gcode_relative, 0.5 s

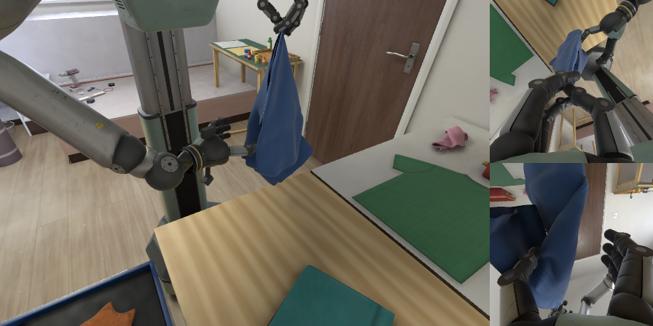R 436 -17 251, -21 97 -9, -98 -21 -1, 100, tips 0 -60 146, 23 58 147, 0 58 147, -23 58 147. L 477 49 504, 1 0 -100, -71 -70 -1, 0, tips 0 -3 140, 23 4 141, 0 -17 149, -23 4 142. Base. Camera 910 -364 594, -65 48 -59, 60 80 0

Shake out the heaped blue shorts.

T1 G91 G1 X0.0 Y0.0 Z0.0 A0.0 B0.0 C0.0 S100.4
